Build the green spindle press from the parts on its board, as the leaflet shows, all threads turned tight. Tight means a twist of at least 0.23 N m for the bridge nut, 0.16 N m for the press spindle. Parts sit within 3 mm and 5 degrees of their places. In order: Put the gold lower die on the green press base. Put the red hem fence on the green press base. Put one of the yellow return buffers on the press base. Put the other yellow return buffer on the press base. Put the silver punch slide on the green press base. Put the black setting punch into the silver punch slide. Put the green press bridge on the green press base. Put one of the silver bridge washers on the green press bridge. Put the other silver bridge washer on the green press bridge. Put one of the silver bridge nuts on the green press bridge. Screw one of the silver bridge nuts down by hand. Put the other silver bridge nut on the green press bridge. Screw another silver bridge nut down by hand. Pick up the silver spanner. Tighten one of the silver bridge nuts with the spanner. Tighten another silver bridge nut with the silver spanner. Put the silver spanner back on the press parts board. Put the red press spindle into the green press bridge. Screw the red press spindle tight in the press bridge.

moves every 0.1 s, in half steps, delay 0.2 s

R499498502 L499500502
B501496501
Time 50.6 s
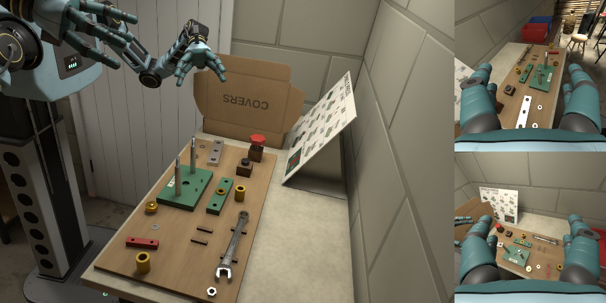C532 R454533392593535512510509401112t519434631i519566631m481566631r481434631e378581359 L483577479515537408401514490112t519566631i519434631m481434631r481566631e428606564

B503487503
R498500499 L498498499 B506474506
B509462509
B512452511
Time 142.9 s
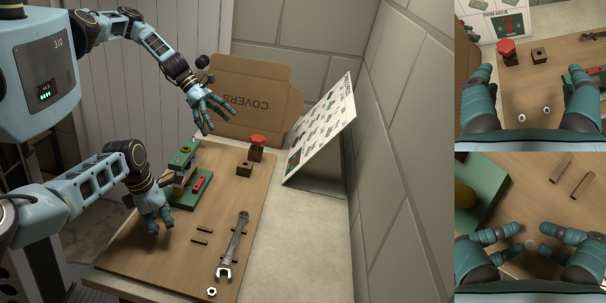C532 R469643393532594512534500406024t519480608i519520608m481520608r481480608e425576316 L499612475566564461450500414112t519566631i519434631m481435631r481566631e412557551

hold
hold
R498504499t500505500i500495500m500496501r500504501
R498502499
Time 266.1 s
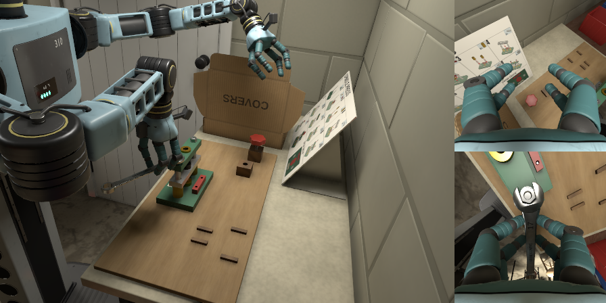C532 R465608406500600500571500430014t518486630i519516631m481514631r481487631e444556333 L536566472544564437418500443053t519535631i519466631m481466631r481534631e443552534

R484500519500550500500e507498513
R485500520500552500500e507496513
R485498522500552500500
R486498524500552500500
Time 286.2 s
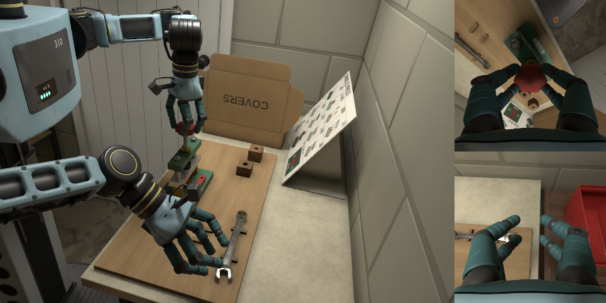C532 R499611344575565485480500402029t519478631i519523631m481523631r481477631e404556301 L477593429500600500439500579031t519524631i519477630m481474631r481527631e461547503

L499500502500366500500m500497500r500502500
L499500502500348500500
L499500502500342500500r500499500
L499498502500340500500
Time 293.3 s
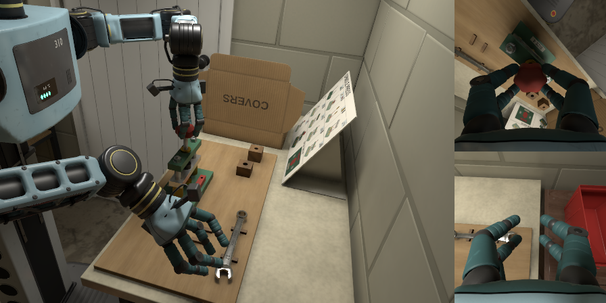C532 R499611344575565485480500402029t519478631i519523631m481523631r481477631e404556301 L478595429500600500455500589033t519525630i519476630m481475631r481525631e461547504

L499500502500346500500t500503501i500497501m500497501r500503501
L499500502500340500500i500498501
L499498502498338501500
L499498502498338501500
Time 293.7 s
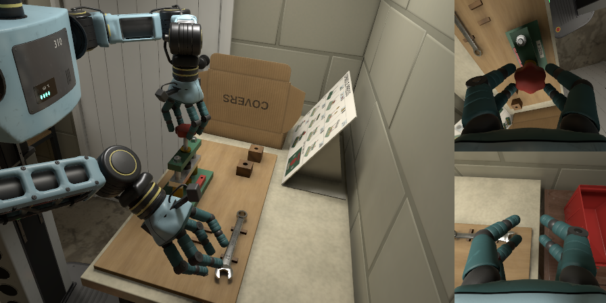C532 R499611344575565485480500402029t519478631i519523631m481523631r481477631e404556301 L477595429500600500418500557044t519530630i519471630m481470631r481531631e461547504

L499498502500338500500
L499500502500338500500e499490502
L499500502500338500500
L497500503500338500500
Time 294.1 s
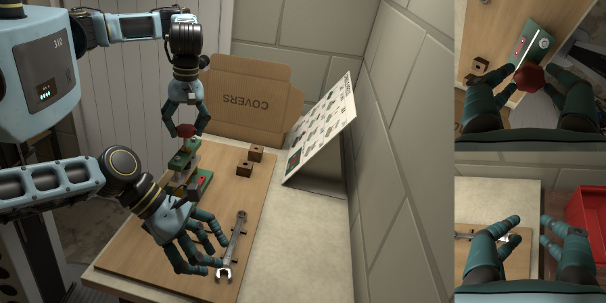C532 R499611344575565485480500402029t519478631i519523631m481523631r481477631e405556301 L478595429500600500407500464046t519531631i519469631m481469632r481531631e461546504

L497498503500338500500
L497498503500338500500
L498498501500338500500e498486501
L498500501500338500500
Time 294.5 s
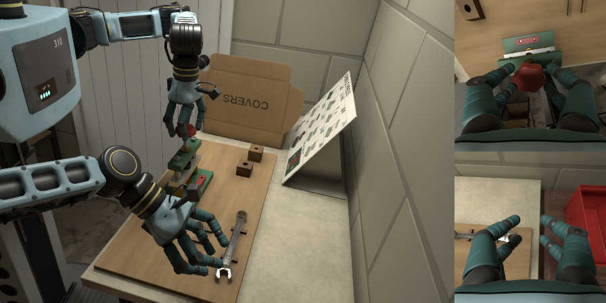C532 R499611344575565485480500402029t519478631i519523631m481523631r481477631e405556301 L478595429500600500467500406046t519531631i519469631m481469632r481531632e461545504

L498500501500338500500
L499500502500338500500
L499498502500338500500
L499498502500338500500
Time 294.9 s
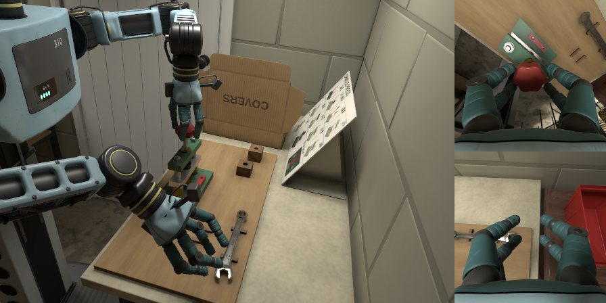C532 R499611344575565485480500402029t519478631i519523631m481523631r481477631e405556301 L478595429500600500551500414046t519531631i519469631m481469632r481531632e461543504

L499498502500338500500e498484499
L497500503500338500500
L497500503500338500500
L496500501498338501500
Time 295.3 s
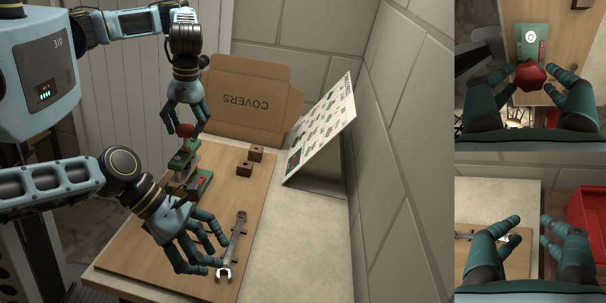C532 R499611344575565485480500402029t519478631i519523631m481523631r481477631e405556301 L478595429500600500599500484046t519531631i519469631m481469632r481531632e460541504

L498498501498346501500
L499498502498386501500
L499498502500432500500
hold
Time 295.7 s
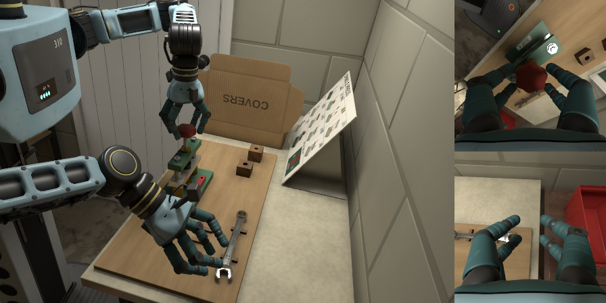C532 R499611344575565485480500402029t519478631i519523631m481523631r481477631e405556301 L478595429500600500577500564046t519531631i519469631m481469632r481531632e460539504

hold
hold
hold
L499500502500502500500t499494500i500506500m500507500r500493500
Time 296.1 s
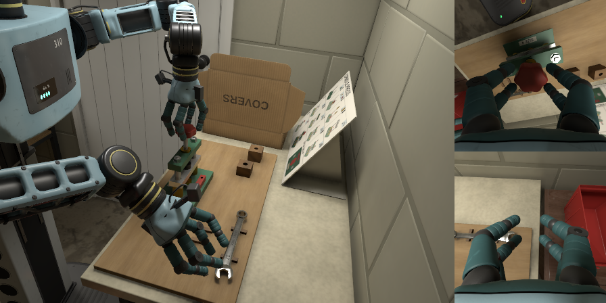C532 R499611344575565485480500402029t519478631i519523631m481523631r481477631e405556301 L478595429500600500555500584046t519531631i519469631m481469632r481531632e460538504

L499500502500504500500t499498499i500502499m500503499r500497499
L499500502500506500500t500493499i500510498m500511498r500489498
L499500502500514500500t500495500i500505500m500506500r500494500
L497500503500552500500
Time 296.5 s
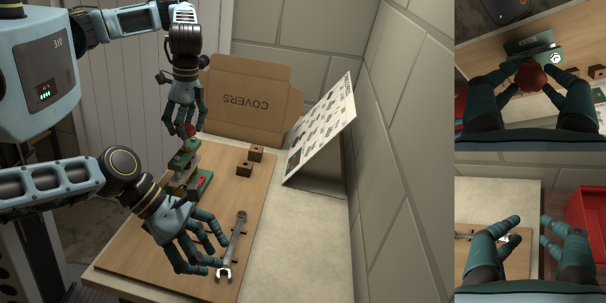C532 R499611344575565485480500402029t519478631i519523631m481523631r481477631e405556301 L478595429500600500555500583040t518528631i519472631m481473631r481527631e460538504

L496500501500598500500t500499500i500503500m500503499r500496499
L496500501500634500500t500493498i500513497m500512496r500487496
L496502501500652500500t500487496i500521493m500521492r500479492e502510499
L499502502500660500500t500486495i500522492m500522492r500477491
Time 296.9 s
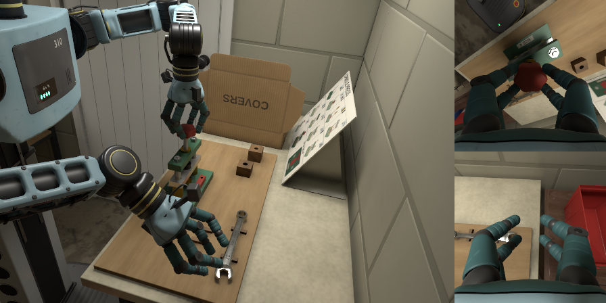C532 R499611344575565485480500402029t519478631i519523631m481523631r481477631e405556301 L478595429500600500578500563034t519525631i519475631m481477631r481525631e460539504

L499500502500662500500r500478492
L499500502500662500500
L499500502499662498500
L499500502499662498500
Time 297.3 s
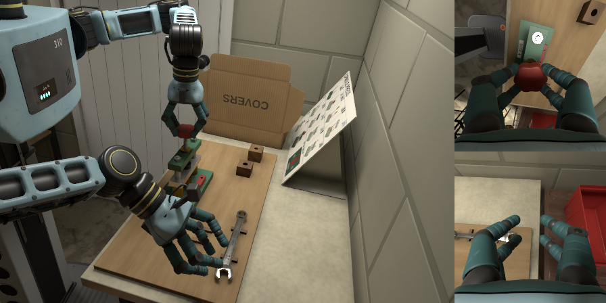C532 R499611344575565485480500402029t519478631i519523631m481523631r481477631e404556301 L478595429500600500599500483030t519523630i519477631m481479630r481523630e460541504

L499500502499662498500
L498500501500662500500
L498500501500662500500e502510499
L500500500500664500500
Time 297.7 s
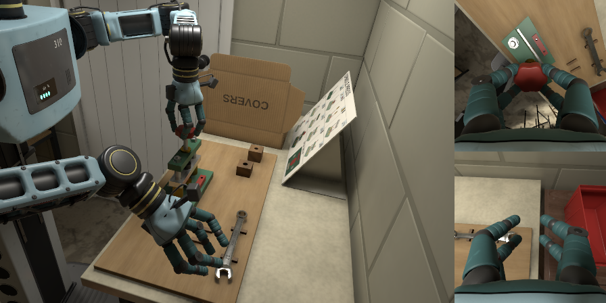C532 R499611344575565485480500402029t519478631i519523631m481523631r481477631e405556301 L477596429500600500551500414030t519523630i519477631m481479630r481522630e461543504

L500500500498664499500
L498500501498664499500
L498500501498662499500
L498500499500662500500
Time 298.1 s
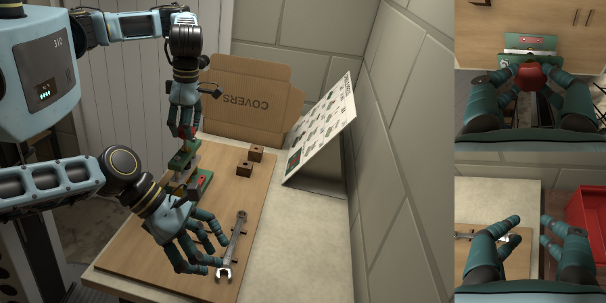C532 R499611344575565485480500402029t519478631i519523631m481523631r481477631e405556301 L478596429500600500467500406030t519523630i519477631m481479630r481522630e461545504

L498500499500662500500e501502496
L498500499500662500500
L498500499500662500500
L498500499500662500500
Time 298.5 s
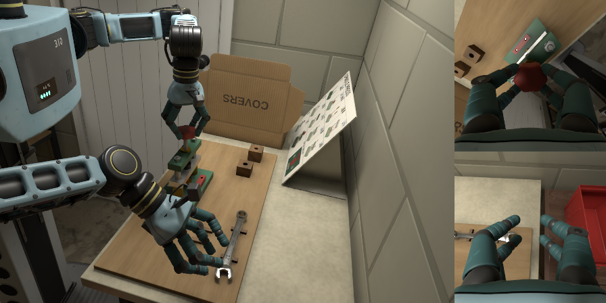C532 R499611344575565485480500402029t519478631i519523631m481523631r481477631e405556301 L478596430500600500406500465030t519523630i519477631m481479630r481522630e461546504

L498500499500662500500
L496500499500662500500
L496500499500656500500
L496500499500616500500i501522491m501520492r501479492
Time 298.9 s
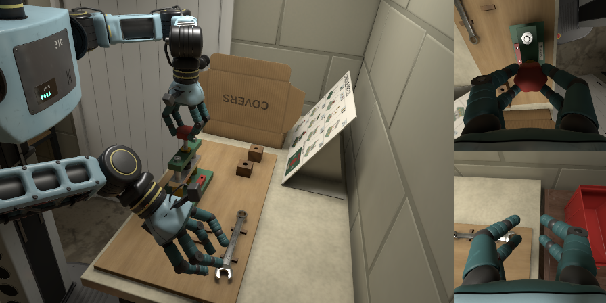C532 R499611344575565485480500402029t519478631i519523631m481523631r481477631e404556301 L478597429500600500413500549030t519523630i519477631m481479630r481522630e461547504

hold
hold
hold
hold
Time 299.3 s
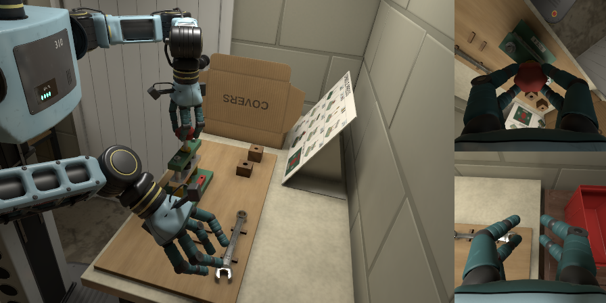C532 R499611344575565485480500402029t519478631i519523631m481523631r481477631e404556301 L478597429501600500455500589030t519523630i519477631m481479630r481523630e461549504

hold
Lt499491498i501516495m501515495r501484495
L496498501500496500500t500497500i500506499m500505499r500495499
L496498501500494500500t500501500i500499500m500499500r500501500
L496498501500486500500t500503500i500497500m500497500r500503500
L496500501500446500500t500505500i500495500m500495500r500505500
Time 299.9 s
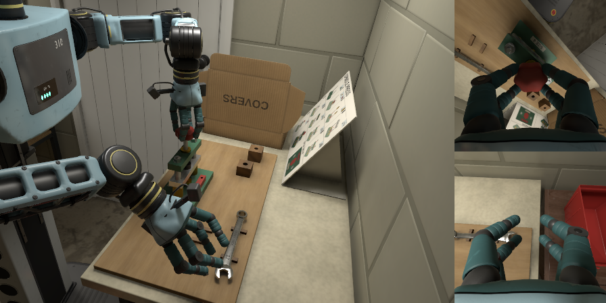C532 R499611344575565485480500402029t519478631i519523631m481523631r481477631e404556301 L478597429500600500457500590031t519524630i519477631m481479630r481523631e461549504

L496500501500400500500t500506500i500493500m500492500r500506500e500494500
L496500501498364501500t499504500i500495500m500492500r500506500
L499498502498346501500m500495500r500503500
L499498502498340501500m500498500
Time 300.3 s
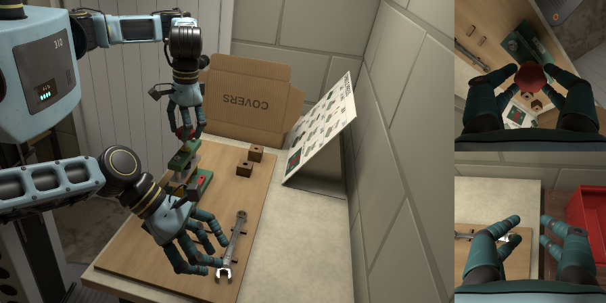C532 R499611344575565485480500402029t519478631i519523631m481523631r481477631e404556301 L478597429500600500438500579041t519529631i519472631m481473631r481528631e461548504

L499498502498336501500e499490498
L499500502500336500500
L499500502500336500500
L499500502500336500500
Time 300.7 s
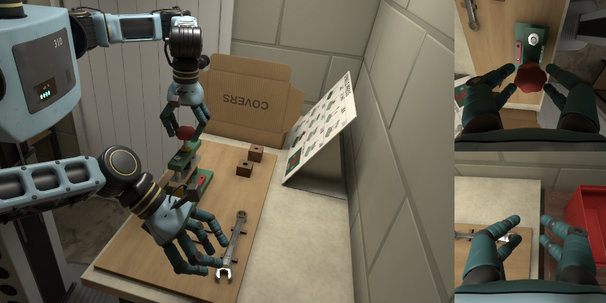C532 R499611344575565485480500402029t519478631i519523631m481523631r481477631e405556301 L478597429500600500400500507046t518531631i519469631m481469631r481531631e461547504

L497498503498336501500
L496498501498336501500
L496498501500336500500e499490502
L499500502500336500500
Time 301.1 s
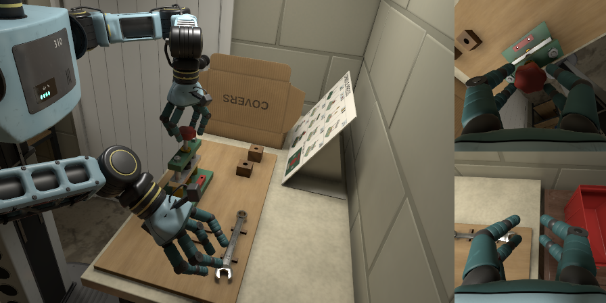C532 R499611344575565485480500402029t519478631i519523631m481523631r481477631e405556301 L478597429500600500431500427046t518531631i519469631m481469631r481531631e461546504

L499500502500336500500
L499498502500336500500
L499498502500336500500e498486501
L499498502500336500500
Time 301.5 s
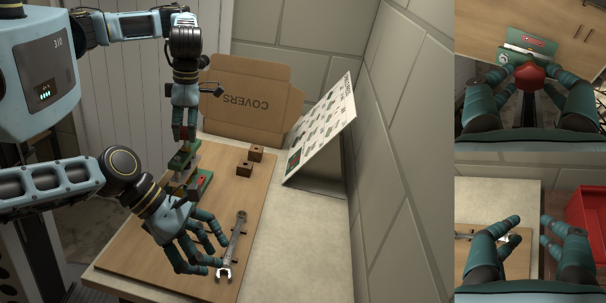C532 R499611344575565485480500402029t519478631i519523631m481523631r481477631e405556301 L478597429500600500502500400046t518531631i519469631m481469631r481531631e461545504

L499500502500336500500
L498498501498336501500
L498500501498336501500
L499500502500336500500
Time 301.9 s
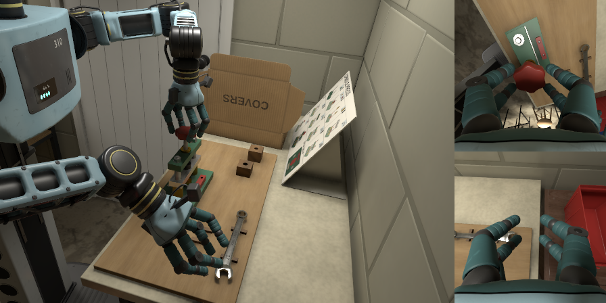C532 R499611344575565485480500402029t519478631i519523631m481523631r481477631e405556301 L478597429500600500585500447046t518531631i519469631m481469631r481531631e461543504

L499500502500336500500e498484499
L499498502500338500500
L498498501498346501500
L497498503498386501500
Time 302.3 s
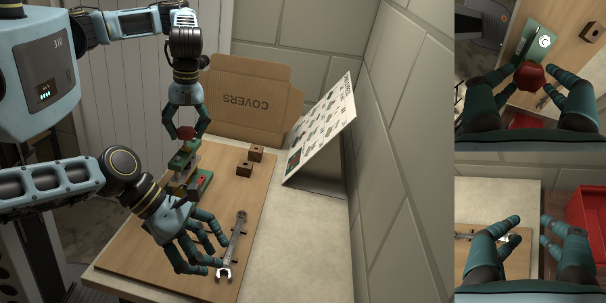C532 R499611344575565485480500402029t519478631i519523631m481523631r481477631e405556301 L478597429500600500595500531046t518531631i519469631m481469631r481531631e460541504

L499498502498432501500
hold
hold
hold
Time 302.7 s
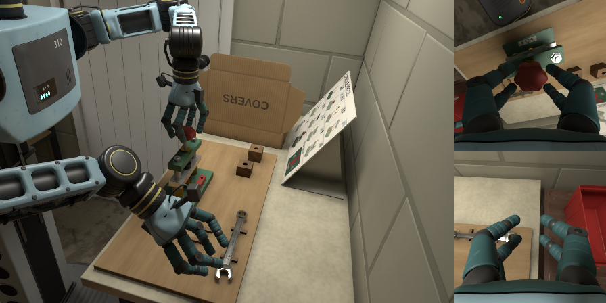C532 R499611344575565485480500402029t519478631i519523631m481523631r481477631e405556301 L478597429501600500554500584046t518531631i519469631m481469631r481531631e460539504

hold
L496500501500502500500t500495500i500506500m500505500r500494500
L497500503500504500500t500489500i500512500m500511500r500488500
L497500503500506500500t500489500m500512500
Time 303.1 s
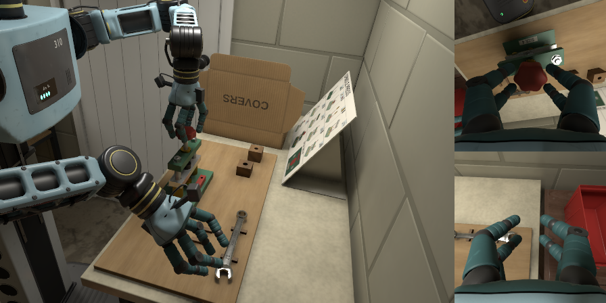C532 R499611344575565485480500402029t519478631i519523631m481523631r481477631e405556301 L478597429500600499550500586046t518531631i519469631m481469631r481531631e460539504

L499500502500514500500t500498500i500504499m500505499r500496499
L498500501500552500500t500494498i500512496m500509497r500490497
L498500501500598500500t500490496i500519493m500515494r500484494
L498500501500636500500t500492497i500514495m500511496r500488496
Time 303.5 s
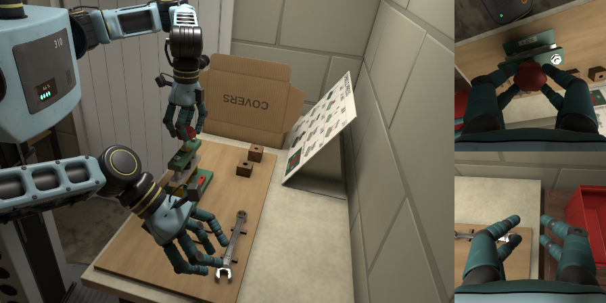C532 R499611344575565485480500402029t519478631i519523631m481523631r481477631e405556301 L478597429500600500554500584034t518525631i519475631m481476631r481524631e460539504

L498500501499654498500i500514496m500511497r500487496
L499500502499660498500t500491497i500517494m500513496r500485495
L499500502499664498500t500489497i500519493m500515495r500483494e502510499
L499500502499664498500i500520493m500516495r500482494
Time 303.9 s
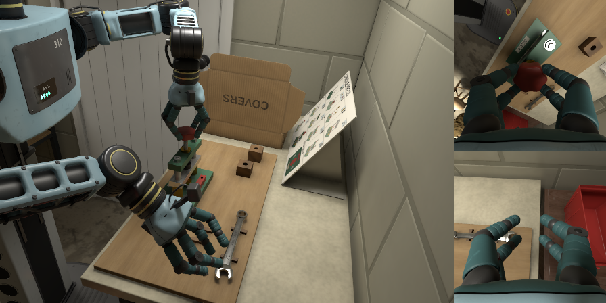C532 R499611344575565485480500402029t519478631i519523631m481523631r481477631e404556301 L478597429500600500595500531032t519524630i519476631m481478630r481522630e460541504

L499500502501664498500
L499500502501664498500
L499500502499664498500
L501500502500664500500
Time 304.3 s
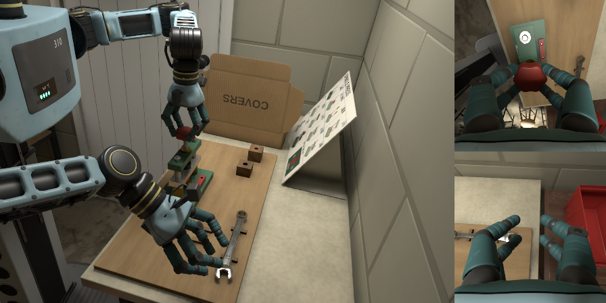C532 R499611344575565485480500402029t519478631i519523631m481523631r481477631e405556301 L478597429500600500584500446031t519524630i519476630m481478630r481522630e461543504

L501500502500664500500
L500500500499664498500e501506498
L500500500499664498500
L500500500499664498500
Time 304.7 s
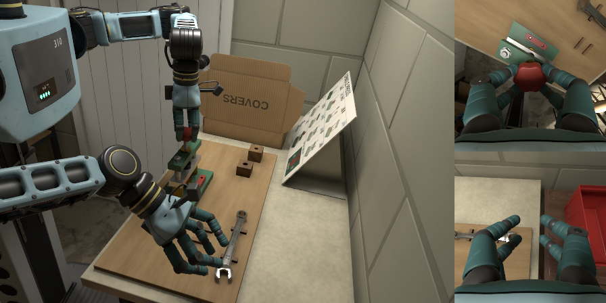C532 R499611344575565485480500402029t519478631i519523631m481523631r481477631e405556301 L477598429500600500512500401031t519523630i519476630m481478630r481522630e461545504

L500500500500664500500
L500500500500664500500
L500500500500664500500
L499500498498664501500
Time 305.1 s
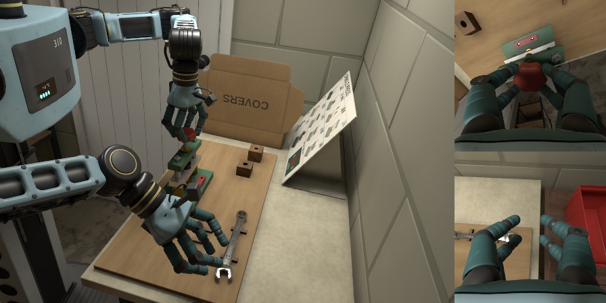C532 R499611344575565485480500402029t519478631i519523631m481523631r481477631e405556301 L478598429500600500431500427031t519523630i519476630m481478630r481522630e461546504

L499500498498664501500
L499500498500664500500e500500500
L498500499500664500500
L498500499500664500500
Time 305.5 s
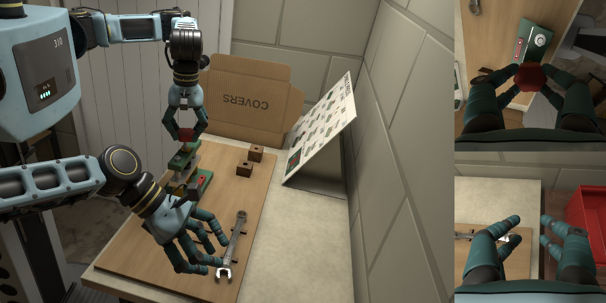C532 R499611344575565485480500402029t519478631i519523631m481523631r481477631e405556301 L478598430500600500400500507031t519524630i519476630m481478630r481522630e461548504

L498500499500656500500
L498500499500616500500
hold
hold
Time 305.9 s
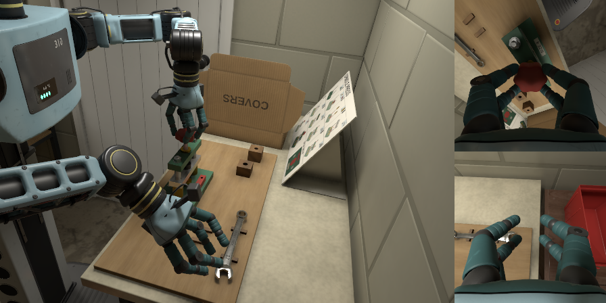C532 R499611344575565485480500402029t519478631i519523631m481523631r481477631e405556301 L478598429500600500440500580031t519524630i519476630m481478630r481522630e461548504

hold
hold
hold
Lt499492498i501515495m501512496r501487496
